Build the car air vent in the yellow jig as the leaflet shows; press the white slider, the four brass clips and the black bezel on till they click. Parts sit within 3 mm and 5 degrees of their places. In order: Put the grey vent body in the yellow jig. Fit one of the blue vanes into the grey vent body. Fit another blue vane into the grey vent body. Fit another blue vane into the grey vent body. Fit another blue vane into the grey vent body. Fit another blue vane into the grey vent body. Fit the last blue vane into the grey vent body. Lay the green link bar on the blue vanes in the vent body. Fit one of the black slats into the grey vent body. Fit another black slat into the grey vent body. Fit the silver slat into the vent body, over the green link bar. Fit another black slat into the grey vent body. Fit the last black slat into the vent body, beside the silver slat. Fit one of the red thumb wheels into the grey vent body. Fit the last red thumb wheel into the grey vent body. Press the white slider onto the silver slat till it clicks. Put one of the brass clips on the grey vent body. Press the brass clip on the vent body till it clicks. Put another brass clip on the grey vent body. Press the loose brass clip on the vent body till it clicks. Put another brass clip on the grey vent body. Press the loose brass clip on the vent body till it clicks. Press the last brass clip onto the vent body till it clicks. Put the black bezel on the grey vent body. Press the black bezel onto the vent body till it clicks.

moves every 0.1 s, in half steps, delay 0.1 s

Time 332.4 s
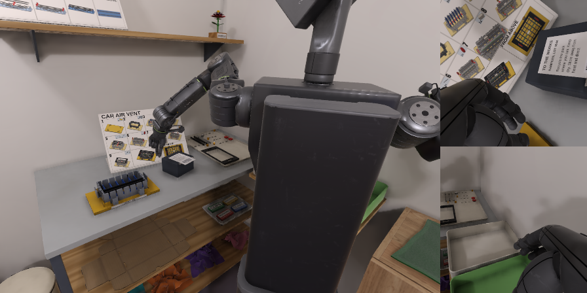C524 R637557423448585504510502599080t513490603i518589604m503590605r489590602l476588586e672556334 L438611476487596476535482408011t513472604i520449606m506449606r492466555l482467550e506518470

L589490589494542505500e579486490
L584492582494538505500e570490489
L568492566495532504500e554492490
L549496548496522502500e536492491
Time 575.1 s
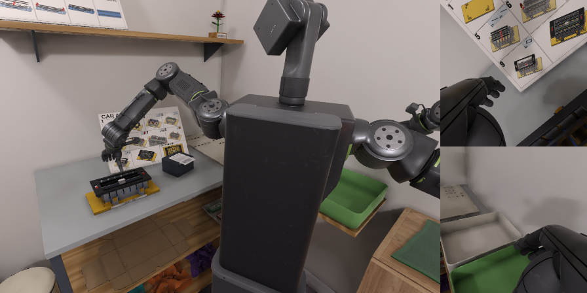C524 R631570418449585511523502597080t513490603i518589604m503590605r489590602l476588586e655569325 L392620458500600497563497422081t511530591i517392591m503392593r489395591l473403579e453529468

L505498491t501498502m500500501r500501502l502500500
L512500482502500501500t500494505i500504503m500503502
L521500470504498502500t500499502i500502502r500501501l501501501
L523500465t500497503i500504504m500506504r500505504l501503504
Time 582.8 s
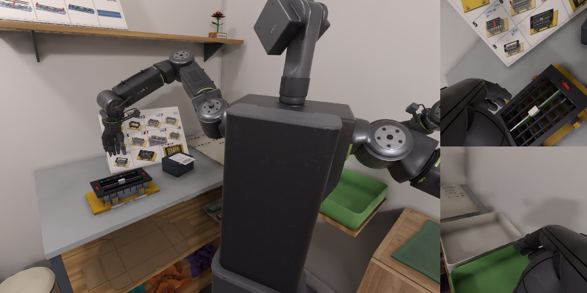C524 R631570418449585511523502597080t513490603i518589604m503590605r489590602l476588586e655569325 L407595439522594474560465428081t512515601i518406602m503406603r490406600l477408582e464517470

hold
hold
hold
hold
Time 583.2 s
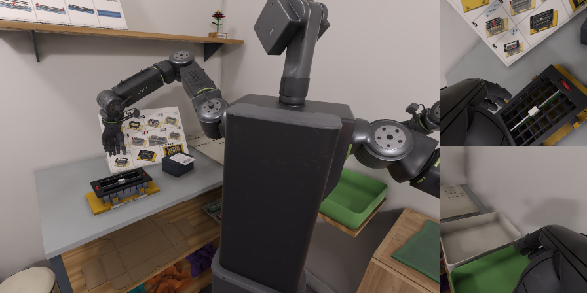C524 R631570418449585510523502597080t513490603i518589604m503590605r489590602l476588586e655569325 L407595439522594474560465428081t512515601i518406602m503406603r490406600l477408582e464517470

hold
hold
hold
hold
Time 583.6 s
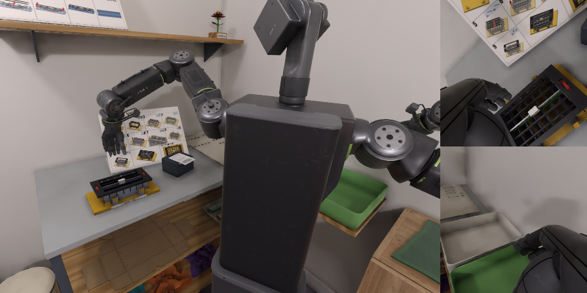C524 R631570418449585511523502597080t513490603i518589604m503590605r489590602l476588586e655569325 L407595439522594474560465428081t512515601i518406602m503406603r490406600l477408582e464517470

done
